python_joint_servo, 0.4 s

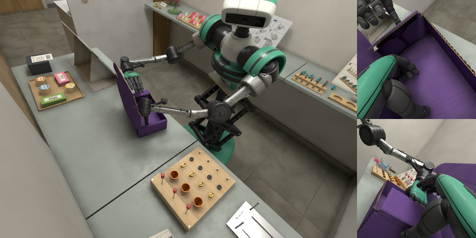R joints 49 25 -24 61 118 -84 -85, 558 -101 921, 1 73 -68, -1 68 73, 96, tips 15 -9 123, 21 104 124, 4 104 125, -12 105 122, -28 103 102. L joints 62 9 -38 54 70 -84 -61, 579 23 836, -7 0 -100, -5 100 0, 67, tips 14 -3 124, 21 -86 125, 5 -83 123, -13 -88 122, -27 -88 110. Torso joints 237. Base. Camera 779 671 1574, -37 -57 -73, -89 45 11
right.servo_j([0.856, 0.442, -0.416, 1.069, 2.052, -1.468, -1.482])
right.gripper.move(0.096)
right.move_thumb(0.015, -0.009, 0.123)
right.move_index(0.021, 0.104, 0.124)
right.move_middle(0.004, 0.104, 0.125)
right.move_ring(-0.012, 0.105, 0.122)
right.move_little(-0.028, 0.103, 0.102)
left.servo_j([1.085, 0.152, -0.660, 0.948, 1.216, -1.470, -1.060])
left.gripper.move(0.067)
left.move_thumb(0.014, -0.003, 0.124)
left.move_index(0.021, -0.086, 0.125)
left.move_middle(0.005, -0.083, 0.123)
left.move_ring(-0.013, -0.088, 0.122)
left.move_little(-0.027, -0.088, 0.110)
torso.move(0.237)
base.move(0.000, 0.000, 0.000)

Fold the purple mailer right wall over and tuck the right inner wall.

right.servo_j([0.863, 0.436, -0.417, 1.055, 2.053, -1.470, -1.485])
right.gripper.move(0.095)
right.move_thumb(0.017, -0.006, 0.123)
right.move_ring(-0.013, 0.105, 0.122)
left.servo_j([1.081, 0.144, -0.663, 0.911, 1.215, -1.460, -1.081])
left.gripper.move(0.065)
left.move_thumb(0.015, -0.007, 0.125)
left.move_middle(0.004, -0.086, 0.125)
left.move_little(-0.028, -0.090, 0.109)
